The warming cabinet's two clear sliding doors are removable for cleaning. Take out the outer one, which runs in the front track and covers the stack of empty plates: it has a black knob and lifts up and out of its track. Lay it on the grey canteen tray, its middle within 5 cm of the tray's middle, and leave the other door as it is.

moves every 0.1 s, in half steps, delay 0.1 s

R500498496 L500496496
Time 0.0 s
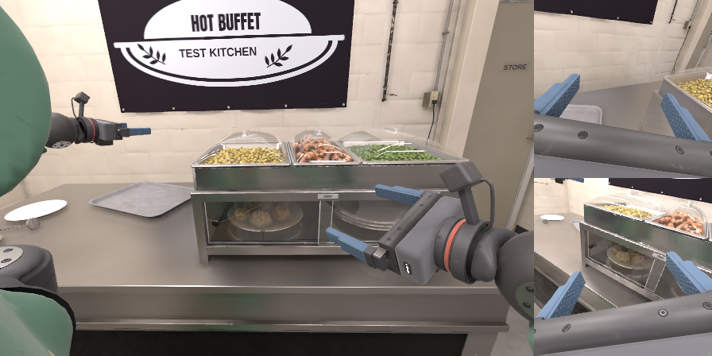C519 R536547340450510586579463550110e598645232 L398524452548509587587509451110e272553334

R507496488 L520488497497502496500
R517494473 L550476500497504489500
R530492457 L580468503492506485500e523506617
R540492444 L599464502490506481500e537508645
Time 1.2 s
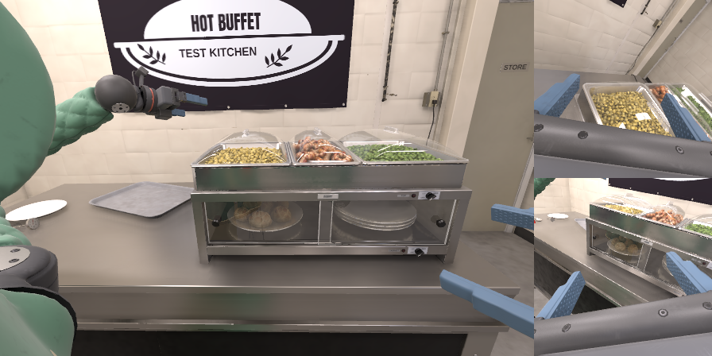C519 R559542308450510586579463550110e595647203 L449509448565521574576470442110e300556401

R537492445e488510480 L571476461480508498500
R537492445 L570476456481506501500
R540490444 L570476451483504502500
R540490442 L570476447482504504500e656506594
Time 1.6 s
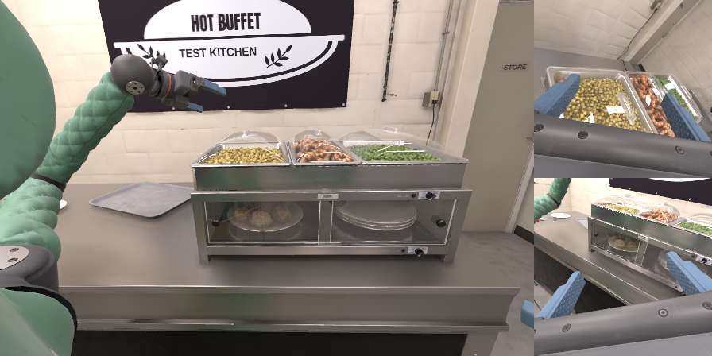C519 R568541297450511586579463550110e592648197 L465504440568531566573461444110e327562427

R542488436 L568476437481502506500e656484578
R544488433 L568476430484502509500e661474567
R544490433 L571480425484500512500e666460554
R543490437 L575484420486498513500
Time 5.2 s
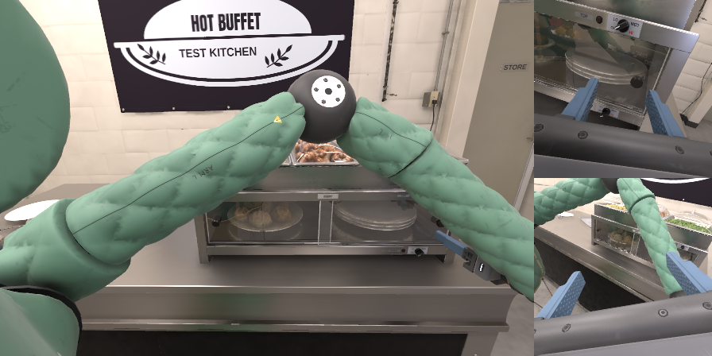C519 R588537269450510586579463550110e588647186 L610582377481501598598501519064e520506355

hold
hold
hold
hold
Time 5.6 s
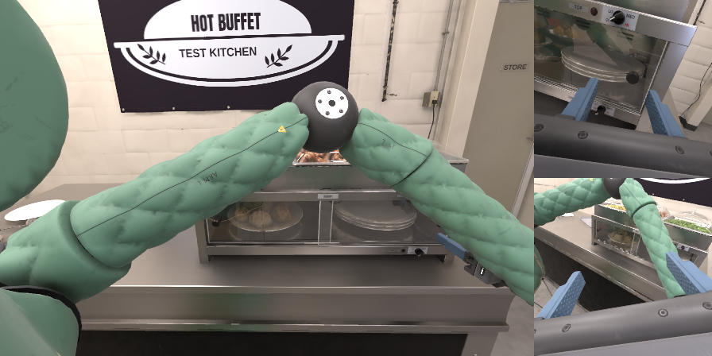C519 R587537269450510586579463550110e588647186 L612584378481499598598500519064e522510356

hold
R496494503 L496498503
L494496503
hold
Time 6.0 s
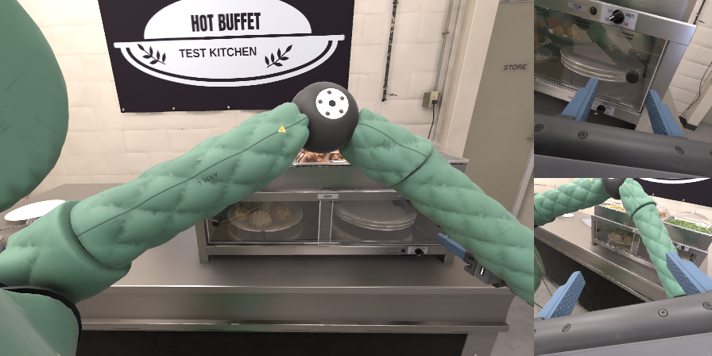C519 R588537269450510586579463550110e589647186 L612584378482499598598500518064e522510356

hold
R496496500
hold
L495498513
L491500534498500499500
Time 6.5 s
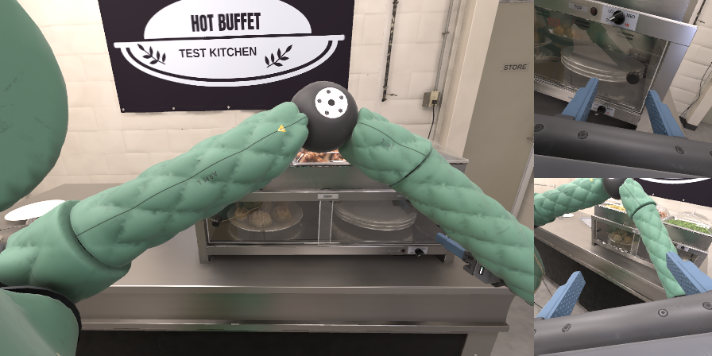C519 R587537269450510586579463550110e589647186 L611584378482499598598500518064e522510357

L488500548
L489498546
L485498533
L480498521
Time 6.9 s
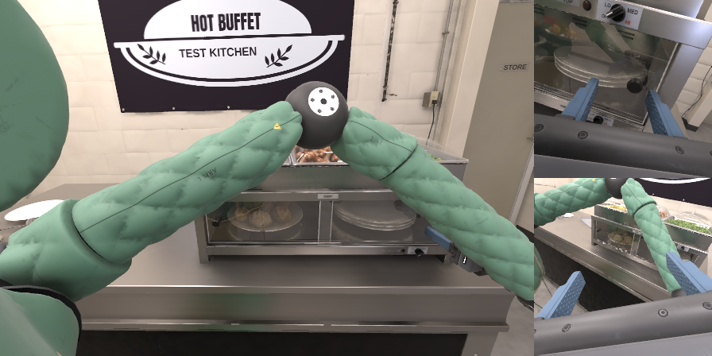C519 R587537269450510586579463550110e589647186 L610584387482500598598500518064e520510362

L474496511e500504504
L469496506e499500502
L470496502
L472496501
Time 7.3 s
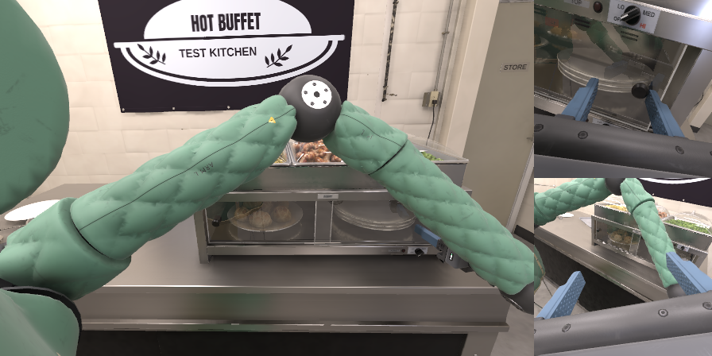C519 R588537269450510586579463550110e589647186 L605584390482500598598500518064e517507364

L486498501
L503498499
L520498497
L530498498
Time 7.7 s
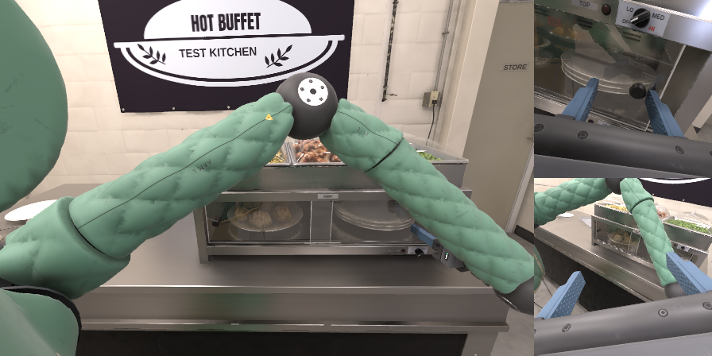C519 R587537269450510586579463550110e589647186 L604584390482500598598500518064e516506366

L529496505
L518496512
L507496517500500500500
L500496521
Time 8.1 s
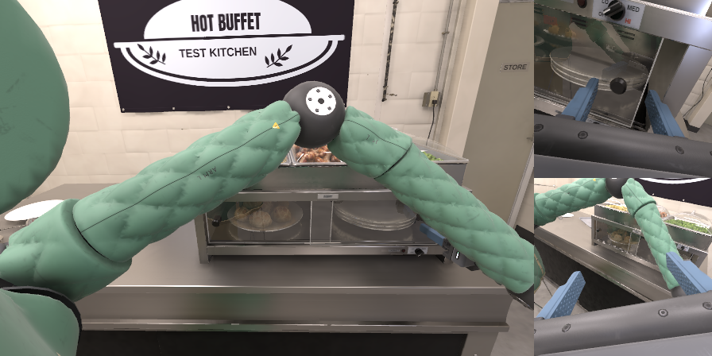C519 R588537269450510586579463550110e589647186 L610584391481500598598500519064e519510364

L498496517
L498498512
L498498508
hold
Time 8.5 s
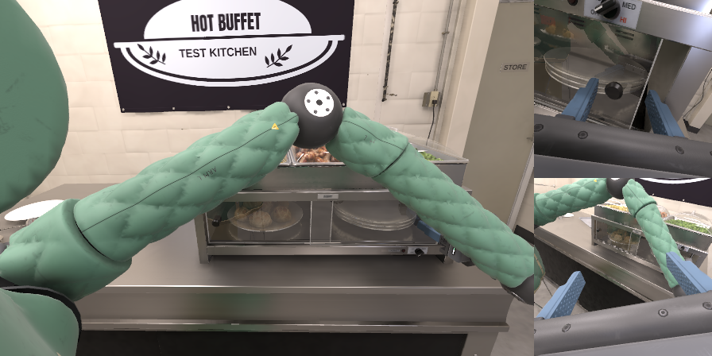C519 R587537269450510586579463550110e589647186 L610584394481500598598500519064e518510365

L496496500500500500460
L496496500500500500460
L497496501500500500460
L497498501500500500460
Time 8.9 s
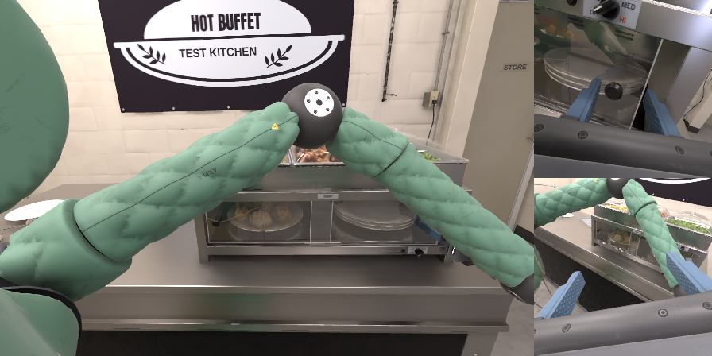C519 R587537269450510586579463550110e589647186 L610584394481500598598500519048e518510365

L495498502500500500490
L495498502500500500490
L497498501500500500490
L497498501
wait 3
L497494501499500502500
L497490501500500504500
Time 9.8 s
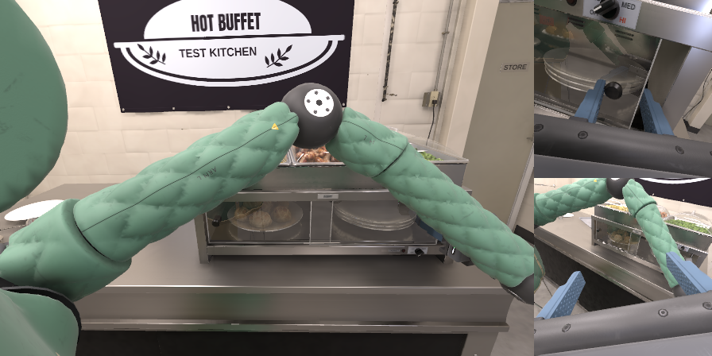C519 R587537269450510586579463550110e589647186 L610584394481500598598500519046e518510366

L495486502501500507500
L495486502499500506500e509508487
L496488500496500503500
L495492497493500505500
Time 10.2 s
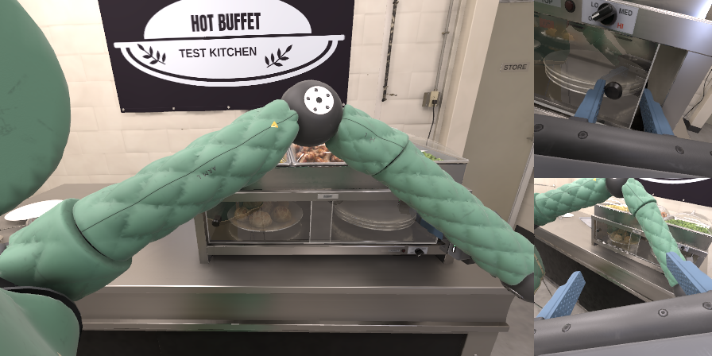C519 R588537269450510586579463550110e589647186 L610583394482500598598502518046e518509365

L495496493487500507500
L497498489481500506500
L496498486477500505500
L496502486474500506500
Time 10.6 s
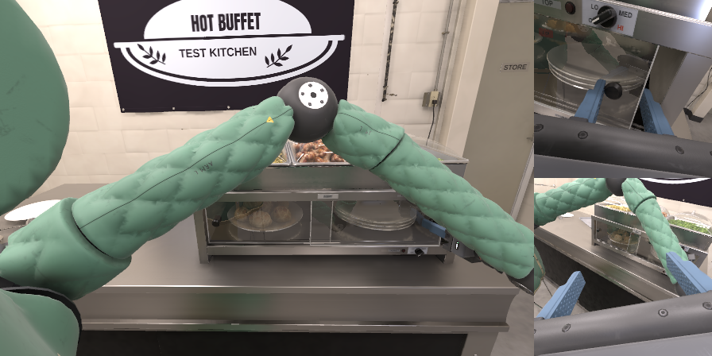C519 R587537269450510586579463550110e589647186 L610583392482511598598504518046e516508367

L495506488477500505500
L497510489480500503500
L497512489481500501500
L496508486485500503500
